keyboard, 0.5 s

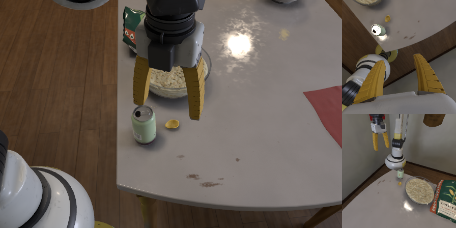R 3 379 324, 0 100 -1, 95 0 -30, 82. Camera 706, 2 78 63, 100 -2 0

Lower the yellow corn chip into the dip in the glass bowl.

> d6 f41 w68 e19 x17
